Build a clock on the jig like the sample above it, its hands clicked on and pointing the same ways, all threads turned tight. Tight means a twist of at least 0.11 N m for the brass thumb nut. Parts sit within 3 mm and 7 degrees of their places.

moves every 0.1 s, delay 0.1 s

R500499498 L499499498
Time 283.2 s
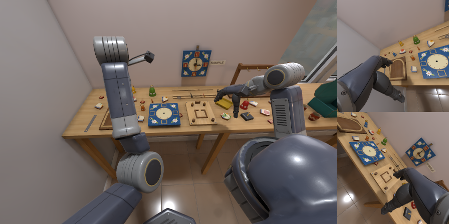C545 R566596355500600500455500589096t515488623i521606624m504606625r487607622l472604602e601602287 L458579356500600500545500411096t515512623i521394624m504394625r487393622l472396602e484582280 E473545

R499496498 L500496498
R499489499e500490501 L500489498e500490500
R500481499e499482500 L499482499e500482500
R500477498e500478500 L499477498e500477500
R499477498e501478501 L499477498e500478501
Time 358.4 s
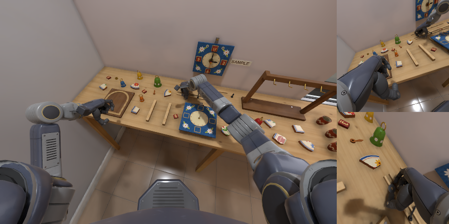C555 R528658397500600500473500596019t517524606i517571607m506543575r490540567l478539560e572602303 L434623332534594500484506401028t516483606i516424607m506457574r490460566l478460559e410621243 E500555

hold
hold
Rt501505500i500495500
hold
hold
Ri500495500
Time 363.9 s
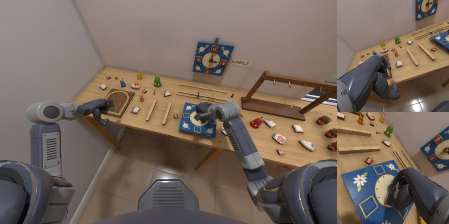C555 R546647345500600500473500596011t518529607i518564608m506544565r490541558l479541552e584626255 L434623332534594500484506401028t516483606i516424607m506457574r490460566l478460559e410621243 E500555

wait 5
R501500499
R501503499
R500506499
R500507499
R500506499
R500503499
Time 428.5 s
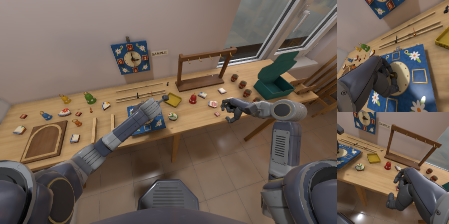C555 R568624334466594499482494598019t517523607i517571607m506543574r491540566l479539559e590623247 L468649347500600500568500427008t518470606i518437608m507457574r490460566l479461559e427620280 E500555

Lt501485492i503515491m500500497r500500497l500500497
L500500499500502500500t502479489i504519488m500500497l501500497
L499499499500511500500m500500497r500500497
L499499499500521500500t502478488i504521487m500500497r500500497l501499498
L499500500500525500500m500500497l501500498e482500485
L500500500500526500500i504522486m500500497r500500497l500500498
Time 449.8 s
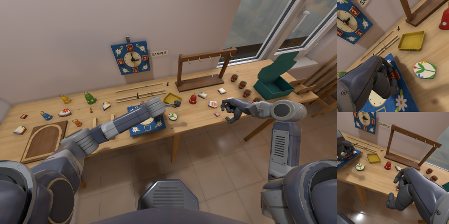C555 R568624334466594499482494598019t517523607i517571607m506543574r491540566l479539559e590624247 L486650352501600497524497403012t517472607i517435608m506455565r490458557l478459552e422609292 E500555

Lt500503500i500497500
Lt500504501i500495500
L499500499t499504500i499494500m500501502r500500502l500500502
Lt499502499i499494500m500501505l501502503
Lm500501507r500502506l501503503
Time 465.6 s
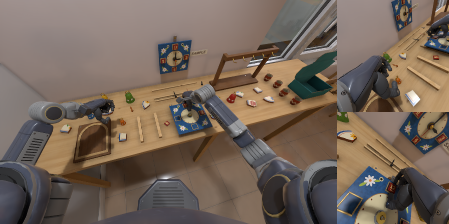C555 R529649368500600498473502596021t517522607i517571607m507544574r490542565l479539559e584615284 L434624333534594500484506401020t516477606i517429607m506456574r490459566l479461559e389601236 E500555

R492482492501494498500r500499501
R486485487502491497500t500502500i500499500
R481495481503487495500t500504499i500496499m500500497r500500498l500501498
R475503476504484494500t500502500i500499500m499500500r501500500l500500501
R469508470504483495500t500503499i500497499m500500498r500500498l500500499e497505496
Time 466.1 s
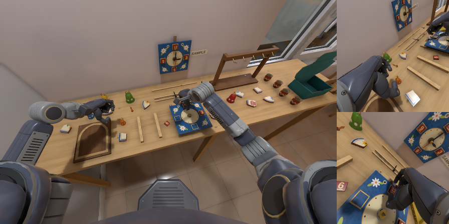C555 R521643361506600502457500590017t517524606i517569607m506544573r490540565l479539558e584614284 L434624333534594500484506401020t516477606i517429607m506456574r490459566l479461559e389601236 E500555

R466510468504483495500t500499500i500501501m500500502r500500501l500500501
R467511469504483494500
R471511472504484495500
R476511477503488496500r500500501
R484512483502493498500
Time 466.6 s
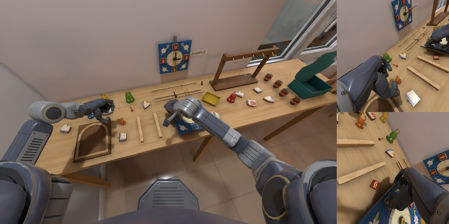C555 R506648347514598512433500574018t517524606i517570608m506544574r490540565l478539559e581617283 L434624333534594500484506401020t516477606i517429607m506456574r490459566l479461559e389601237 E500555

R490514489
R496511495
R499505498
R501501499500500500500
hold
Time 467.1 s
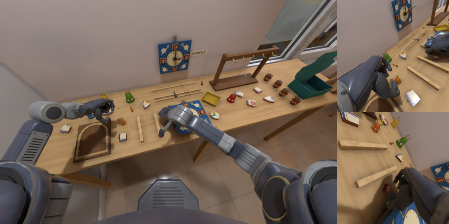C555 R500653343515598515429500570018t517524606i517570608m506544574r490540566l478539559e579619281 L434624333534594500484506401020t516477606i517429607m506456574r490459566l479461559e389601237 E500555

R501499499
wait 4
R502506499
R502513499e501501497
R501514499
R501511499
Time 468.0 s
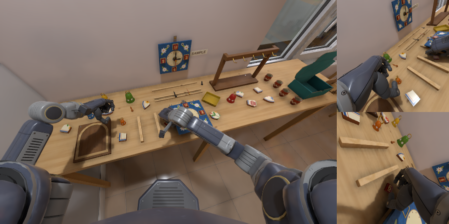C555 R501657342515598515429500570018t517524606i517570608m506544574r490540566l478539559e579620279 L434624333534594500484506401020t516477606i517429607m506456574r490459566l479461559e389601237 E500555

R501506499
hold
hold
Rt501504500i501496500
Rt501505500i501495500
Ri501495500
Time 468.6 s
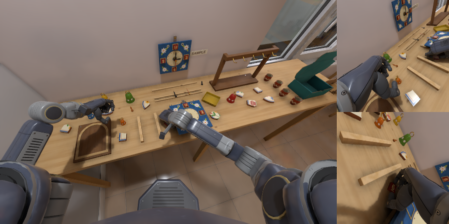C555 R501660343515598515429500570016t517526606i518568608m506544574r490540566l478539559e579620278 L434624333534594500484506401020t516477606i517429607m506456574r490459566l479461559e389601237 E500555

Ri500495500
Rt500499500i500498499
Rt500501499i500497498m500500497r500500497l501500498
hold
Rt500505499i500496499m500500497r500500497l501500497
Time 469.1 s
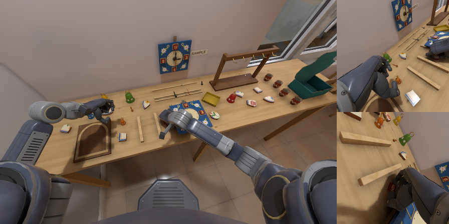C555 R501659343515598515429500570012t517527606i518565607m506544572r490540564l479539558e579620278 L434624333534594500484506401020t516477606i517429607m506456574r490459566l479461559e389601237 E500555

Rm500500497r500500497
Rm500500497r500500497l500500498
Rm500500497r500500497l500500498
Rm500500497r500500497l500501498
hold
Rm500500497r500501498l500501498
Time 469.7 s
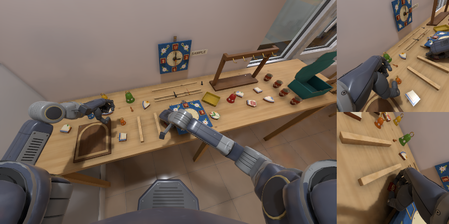C555 R501659343515598515429500570012t517528607i517565608m506544567r490540559l479540554e579620279 L434624333534594500484506401020t516477606i517429607m506456574r490459566l479461559e389601237 E500555

R501501500
hold
Ri501495498m500501499r499501499l500501499
R501500499
hold
R501499499
R501498499
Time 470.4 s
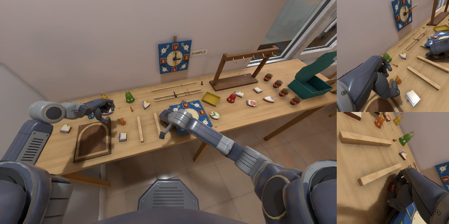C555 R501660343515598515429500570012t517528607i518565608m506545564r490542557l478542552e579620279 L434624333534594500484506401020t516477606i517429607m506456574r490459566l479461559e389601237 E500555

R501495499
R501492499
R501490499
R500487499
R503483498500502500500
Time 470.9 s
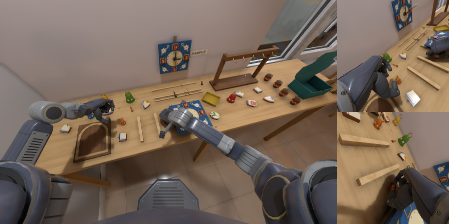C555 R501657343515598515429500570012t517528607i518565608m506545564r490542557l478542552e579620279 L434624333534594500484506401020t516477606i517429607m506456574r490459566l479461559e389601237 E500555

R509479497500505500500
R517480495500509500500
R526485493500513500500e507503488
R535490490500515500500
R543493488500516500500
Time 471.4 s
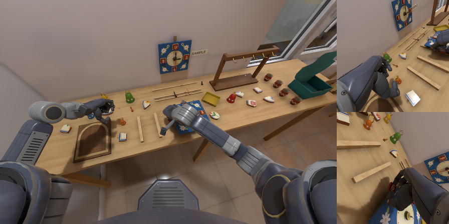C555 R508647341517598513438500579012t517528607i518565608m506545564r490542557l478542552e581620277 L434624333534594500484506401020t516477606i517429607m506456574r490459566l479461559e389601236 E500555

R547494487500517500500
R546495487499518499500e506508467
R541497488499516499500e505505472
R534500490500512499500e504504475
R525504493500507500500
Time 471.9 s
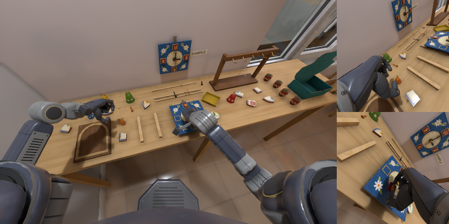C555 R531645335519598507466500594012t517528607i518565608m506545564r490542557l478542552e584625259 L434624334534594500484506401020t516477606i517429607m506456574r490459566l479461559e389601237 E500555

R515509495500503500500
R508509497
R504505498499500499500
hold
R500500499500500500500
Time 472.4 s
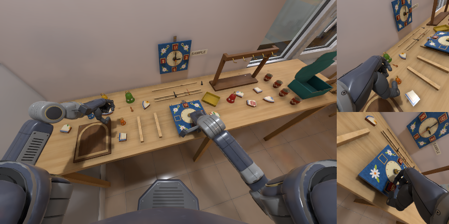C555 R539648332520598505472501596012t517528607i518565608m506545564r490542557l478542552e586625252 L434624334534594500484506401020t516477606i517429607m506456574r490459566l479461559e389601237 E500555

hold
hold
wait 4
R501500500498500500500
R500500500497501500500
R500502500498501500500
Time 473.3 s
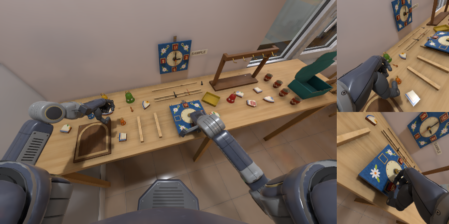C555 R539648333520598503472502596012t517528607i518565608m506545564r490542557l478542552e585625253 L434624334534594500484506401020t516477606i517429607m506456574r490459566l479461559e389601237 E500555

R501503499
R501504499
R501504499
hold
hold
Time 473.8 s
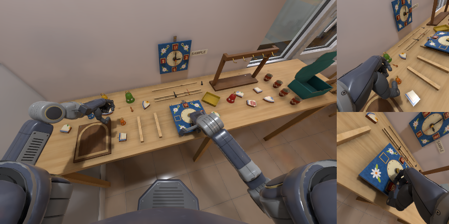C555 R539649333520598502473503596012t517528607i518565608m506545564r490542557l478542552e585626253 L434624334534594500484506401020t516477606i517429607m506456574r490459566l479461559e389601237 E500555

hold
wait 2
Rt499502499i500498500
Rt500499500i500499500
Rt500498500i500502500
Rt500497500i500503500
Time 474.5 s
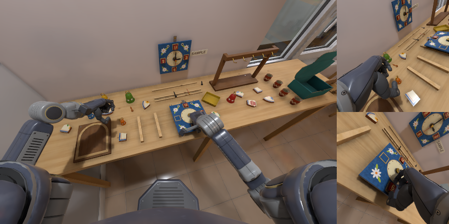C555 R539649333520598502473503596013t517527607i518565608m506545564r490542557l478542552e585626252 L434624334534594500484506401020t516477606i517429607m506456574r490459566l479461559e389601237 E500555

Rt500496501i500505500
Rt499496500i499506501m500499502r500500502l500500501
Ri499506501m500499505r501498503l500498504
Rt500500499m500500506r500499506l500499503
Ri500501500m500500506l501498505
